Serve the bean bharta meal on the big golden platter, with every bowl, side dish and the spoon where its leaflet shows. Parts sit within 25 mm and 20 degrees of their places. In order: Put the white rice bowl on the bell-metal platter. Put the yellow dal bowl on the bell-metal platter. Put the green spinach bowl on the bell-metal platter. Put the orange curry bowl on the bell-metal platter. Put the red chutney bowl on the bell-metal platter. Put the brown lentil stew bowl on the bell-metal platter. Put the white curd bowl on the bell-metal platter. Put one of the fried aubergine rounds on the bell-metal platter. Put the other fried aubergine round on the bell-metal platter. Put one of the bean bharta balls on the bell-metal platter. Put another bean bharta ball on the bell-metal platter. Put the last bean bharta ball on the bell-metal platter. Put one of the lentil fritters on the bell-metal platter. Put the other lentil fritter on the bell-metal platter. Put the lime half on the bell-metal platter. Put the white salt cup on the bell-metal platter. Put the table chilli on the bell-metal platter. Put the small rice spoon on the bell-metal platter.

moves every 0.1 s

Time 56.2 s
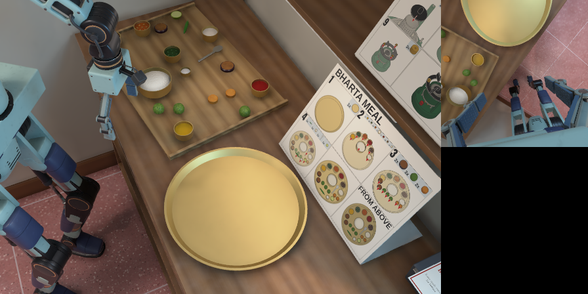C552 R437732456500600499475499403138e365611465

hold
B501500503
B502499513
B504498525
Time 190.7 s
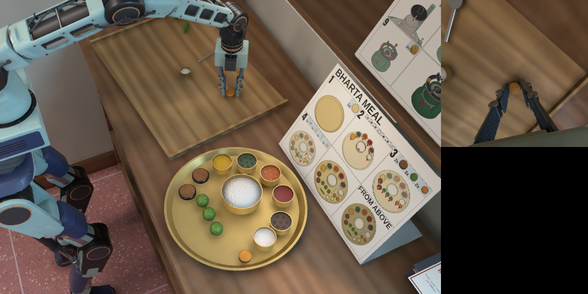C552 R506783528499600500600501491030e443668486

R500500500
hold
hold
R500492500
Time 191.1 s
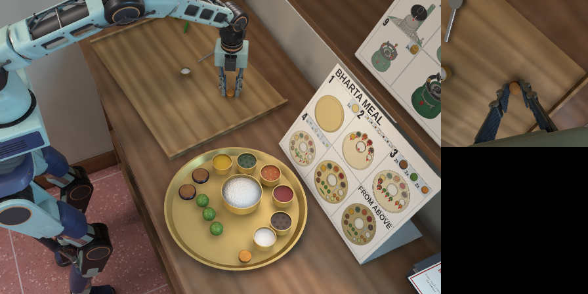C552 R506783528500600500600500491028e443668486

R500483499
R500478493500500499500
R500479484
R500482469500499500500
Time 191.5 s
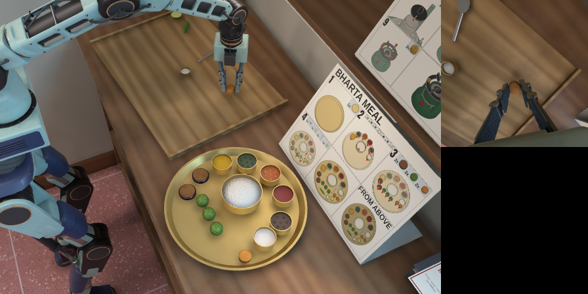C552 R506775525501600500600499491028e440661483

R500487457500497501500
R500491449500496500500
R500495447500495500500
R500496445500494500500e495491464
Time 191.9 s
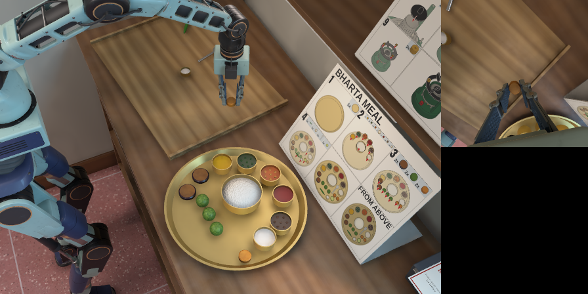C552 R506771505501600500600499497028e438654470

R500497445500494500500e495493464
R500496446500495500500
R500496447499495500500
R500497447499494500500
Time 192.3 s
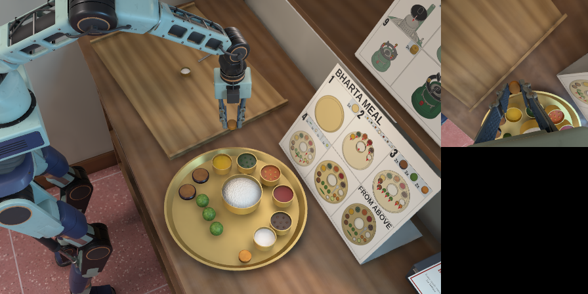C552 R506769481501600500600499505028e435651456

R500497446500494501500
R500496447500495500500
R500497447500495500500
R500497446499494500500
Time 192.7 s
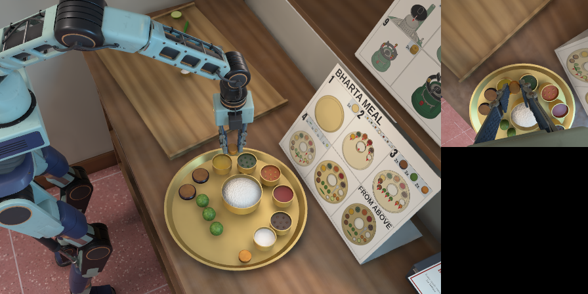C552 R506767457500600501599500514028e432651443

R500497446499494500500
R500496446500495500500
R500496447500495500500
R501496445499494499500
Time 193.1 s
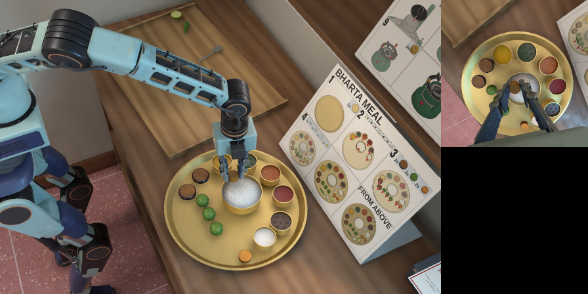C552 R506766437500600501598500521028e428653432

R501497446499494499500
R500499446500495500500
R500502447500495500500
R500511451499495500500
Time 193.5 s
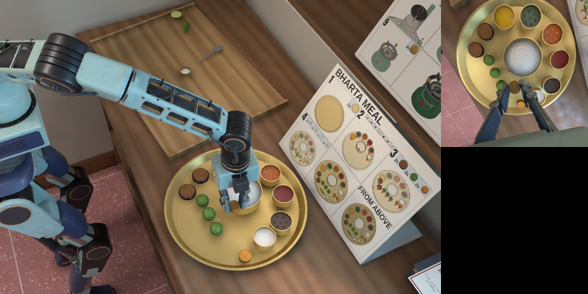C552 R506765410500600501595500530028e426659422

R500521457499496499500
R500532470
R500537483
R501531494
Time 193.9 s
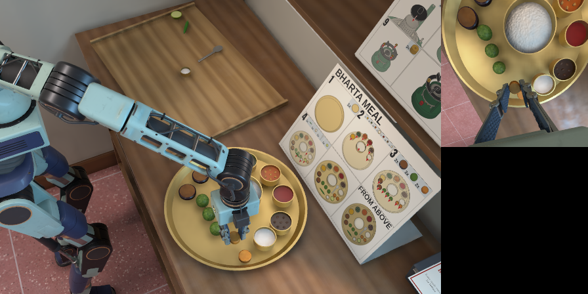C552 R506778396500600501594500534028e428671417

R501521499
R500512500
R500507500500500500500
R500503500
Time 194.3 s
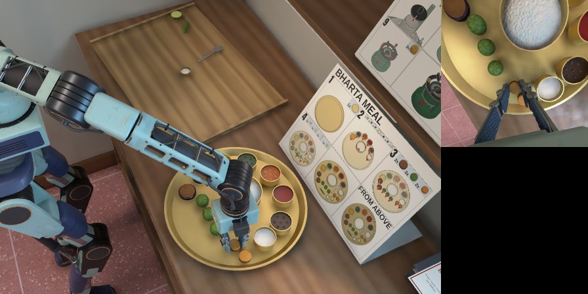C552 R506784396500600500594500534028e429675416

Re498502497
hold
hold
R500501500500500500511
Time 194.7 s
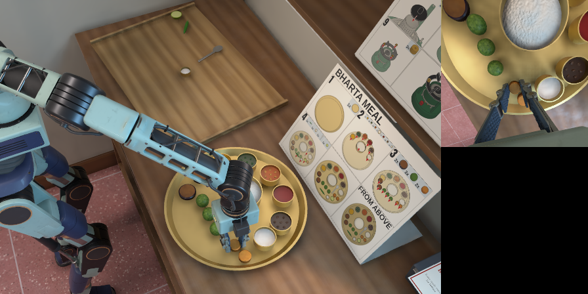C552 R506784396500600500594500534028e429676416

hold
hold
hold
R500499500
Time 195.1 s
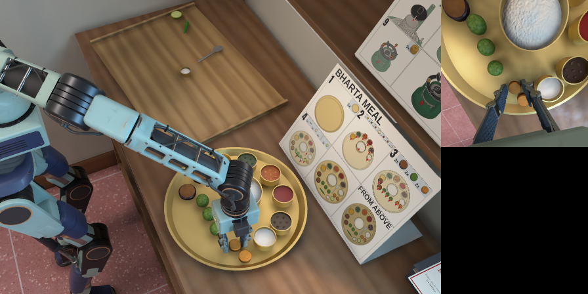C552 R506784396500600500594500534038e429676416

R500492500
R500482501
R499470505
R497462512
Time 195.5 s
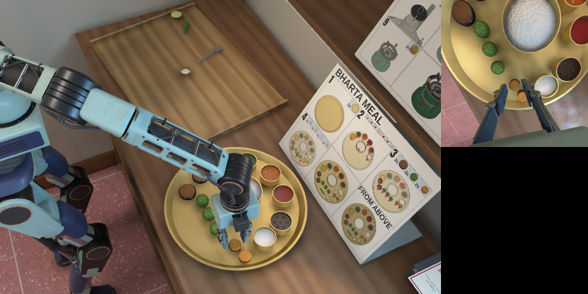C552 R506777397500600500594500534039e427670416

R494465527
R492474541501499501500
R490486550502499501500
R489494553502499501500
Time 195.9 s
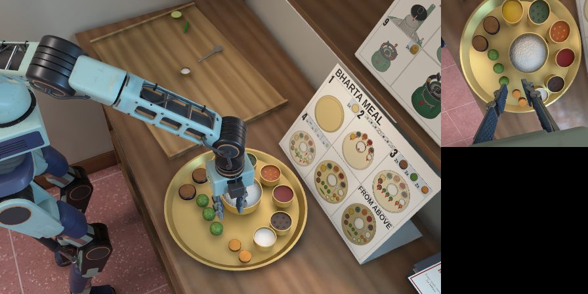C552 R503765413500600501594499534039e424656422

R488499554502499502500
R489500556503499502500
R489501554
R489501554502500501500
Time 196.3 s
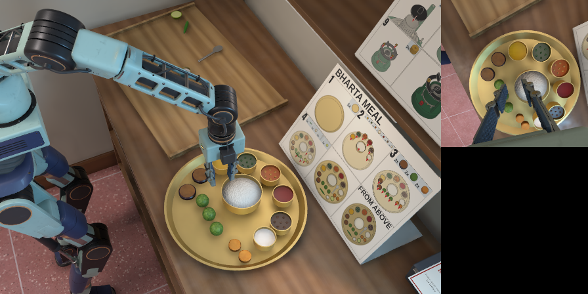C552 R497765436499600504594500535039e423648430

R489501554503499501500e501492514
R489501554503499501500e502494514
R488501554503499501500
R489501554502499501500
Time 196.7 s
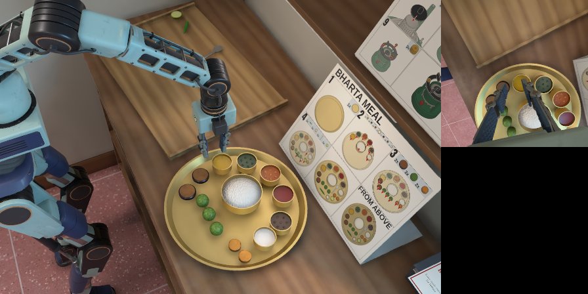C552 R492766460498600507593499536039e424645437

R488501555502499502500
R488501555503500502500
R489501553503500501500
R489501553502499501500
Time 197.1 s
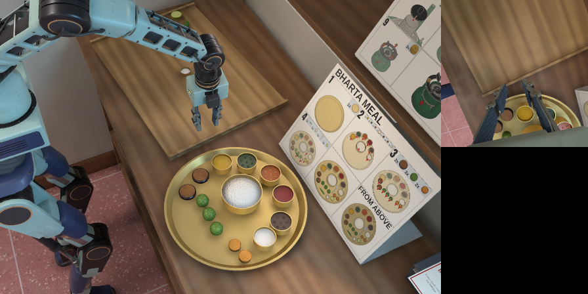C552 R487766484496599511593500537039e427643447

R489501554502499501500
R488501554503499501500
R488501554
R489501554502500501500
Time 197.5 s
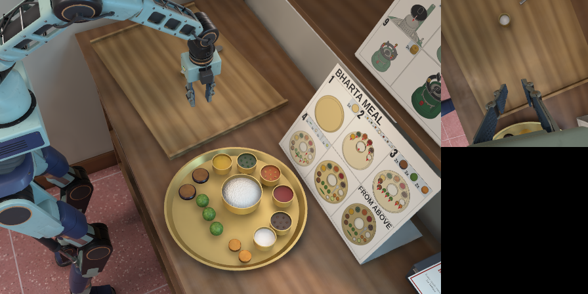C552 R482767508495599513592500538039e429643458

R490501554503499501500
R489500554503499501500
R488500554
R488501555502499501500
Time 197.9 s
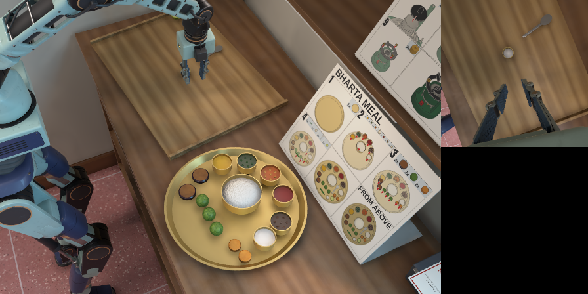C552 R477767532493598516592500539039e432645470

R489501553503499501500
R490501554
R489501555503500500500
R489501555503499501500
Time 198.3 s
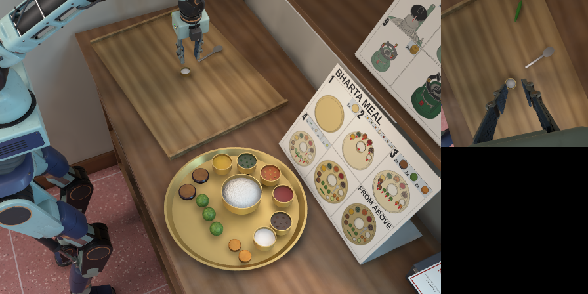C552 R472768555492598519592500540039e434649484

R489500553503499501500e504516528
R489500554503500501500e503517529
R489501554
R489501554502499500500
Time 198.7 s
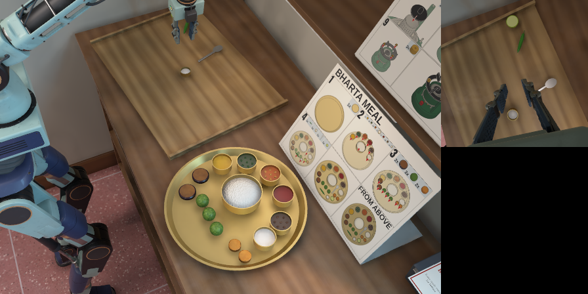C552 R467768579490597522591500540039e434657497

R489501554503499501500
R489501554503500501500
R489501555503500501500
R489502553
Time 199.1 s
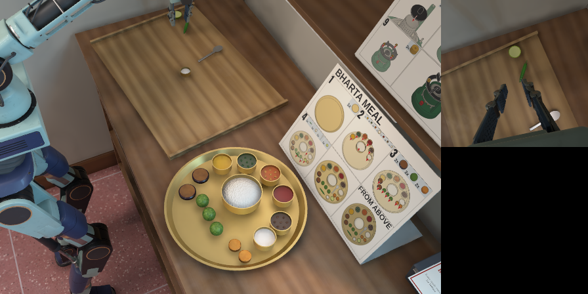C552 R462769603488596525591501541039e432667513

R490502551502499500500
R491502548
R493503536502500500500
R496503524
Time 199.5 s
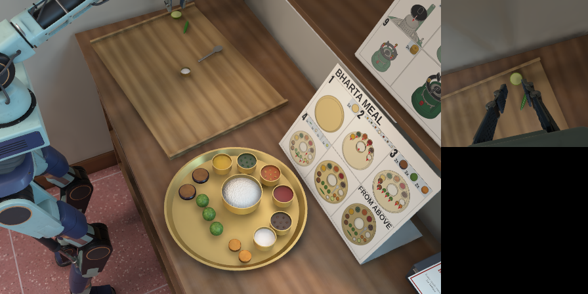C552 R458770622487596526590501543039e425682529

R499501512
hold
R501500500
hold
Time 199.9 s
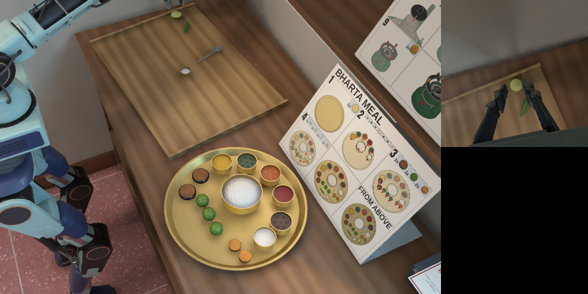C552 R457770625488596527591500542039e423685532

hold
hold
R501505501500500500517
R501512501
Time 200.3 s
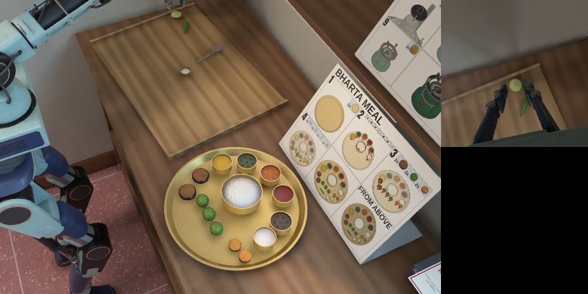C552 R457771626488596527591500542041e423685532

R500519501
R500521500
R500518500
R500512500500501500500
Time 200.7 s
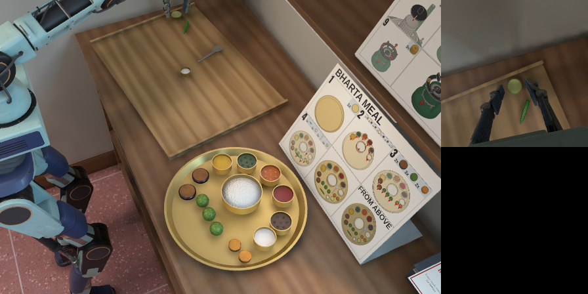C552 R457779626487596527591500543056e423691533

R500506500
R499502500
hold
hold
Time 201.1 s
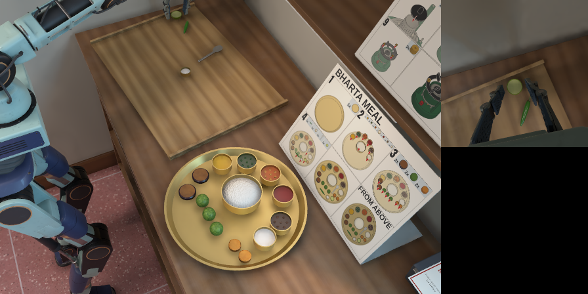C552 R457780626488596527591500542056e423691533

R500500500500500500480
hold
hold
hold
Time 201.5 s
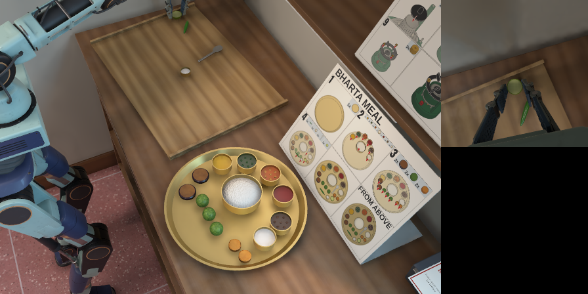C552 R457780626488596527591500542039e423691533

hold
hold
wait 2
R500492500
R500484499
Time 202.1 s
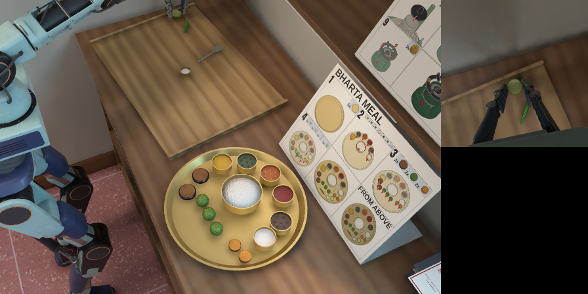C552 R457778626488596527591500542038e423690533

R501481493500499500500
R503484485
R505488471500500500500
R506492457500502500500
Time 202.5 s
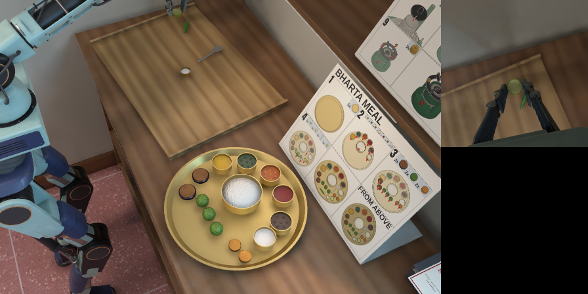C552 R459772616488596527591500542038e427679526

R508494448500504500500e519461456
R508497446499505500500
R507498446499505501500
R508499446499506501500
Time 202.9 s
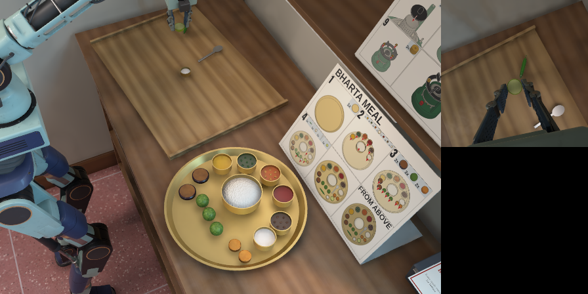C552 R463771593490596528594499534038e433663507

R509499446500507500500
R508499445499507500500
R508498445499507501500
R509498446499507501500
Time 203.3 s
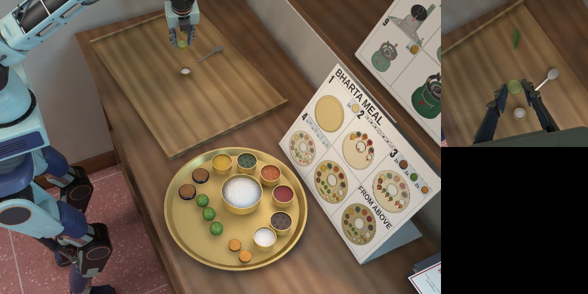C552 R466770572493596529597499525038e434652490

R509499446499506500500
R508499446499506500500
R508498446500507501500
R509498447500507501500
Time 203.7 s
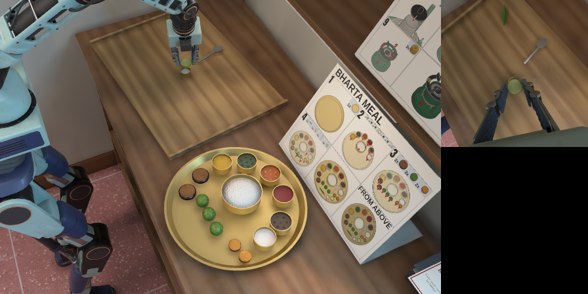C552 R471769546496595530599500514038e432645474

R510499445499507500500
R509499445499507500500
R509498446499507500500
R509498446500507500500
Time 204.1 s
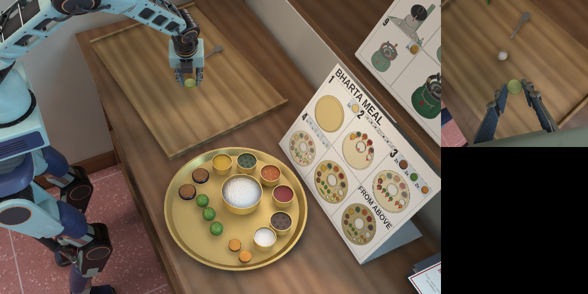C552 R474768525499596530600499504038e428641460

R509498446500507500500
R509498446500507501500
R509499446499507501500
R509499447499507500500
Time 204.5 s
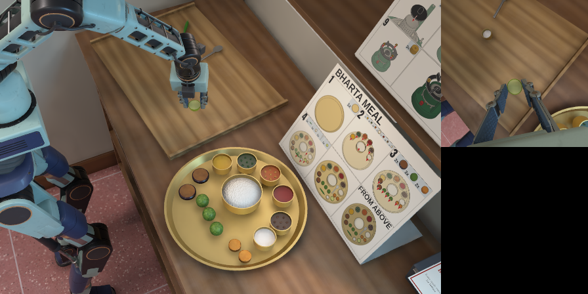C552 R479768498502596530600500492038e423639446

R509498447499506500500
R509498445500507500500
R509499445500507500500
R509499446500507500500
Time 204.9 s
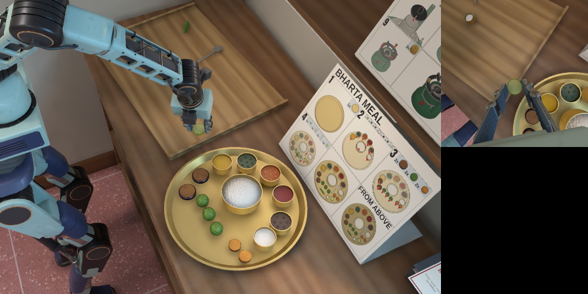C552 R482767474505595529598500482038e418640434

R510498447499507500500
R509498446499507500500
R509498446500507500500
R509498445500507500500
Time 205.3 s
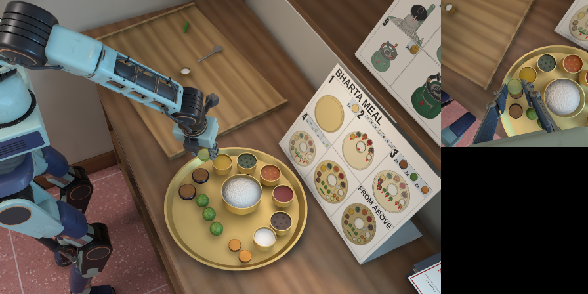C552 R486766454508596529596500473038e413642424

R509499445500507500500e491511478
R509498446500507500500e492512479
R509498446500507500500e494512482
R510498445499508499500e496512483
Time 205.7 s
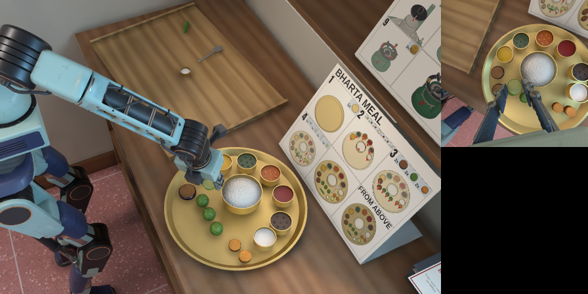C552 R490765427511595528592500461038e410647415

R510499446499508499500
R509499446499507500500
R508501446500506500500
R509505448500505500500
